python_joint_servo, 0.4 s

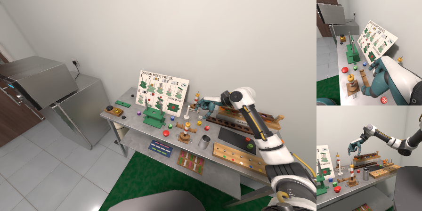R joints 19 50 105 78 -79 12, 484 -332 221, -11 44 -89, 97 24 0, 36, tips 15 12 124, 15 82 126, 6 43 74, -10 40 66, -22 39 59. Torso joints 424. Base. Camera 76 -19 688, 73 -12 -67, -16 -99 0
arm.servo_j([0.340, 0.880, 1.831, 1.358, -1.383, 0.210])
arm.gripper.move(0.036)
arm.move_thumb(0.015, 0.012, 0.124)
arm.move_index(0.015, 0.082, 0.126)
arm.move_middle(0.006, 0.043, 0.074)
arm.move_ring(-0.010, 0.040, 0.066)
arm.move_little(-0.022, 0.039, 0.059)
torso.move(0.424)
base.move(0.000, 0.000, 0.000)

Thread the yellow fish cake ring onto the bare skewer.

finish()
